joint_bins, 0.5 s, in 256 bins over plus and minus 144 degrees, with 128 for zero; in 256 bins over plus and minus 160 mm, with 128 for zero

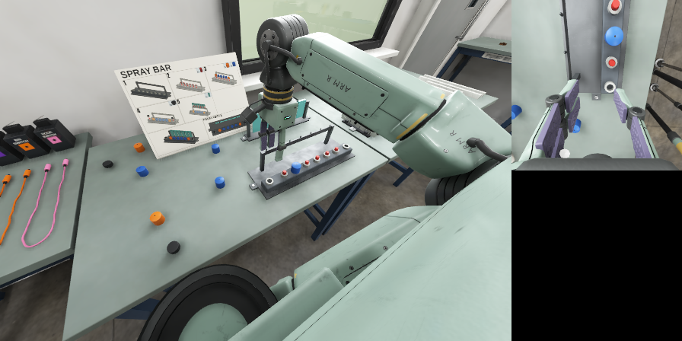R joints 104 111 -66 112 -61 103 -74, 517 -265 137, 0 -1 -100, -100 1 0, 48. Torso joints 586. Base. Camera 224 -39 454, 58 -34 -74, -50 -87 0

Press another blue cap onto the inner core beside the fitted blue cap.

116 128 128 133 129 125 145 102 128 128 128 128
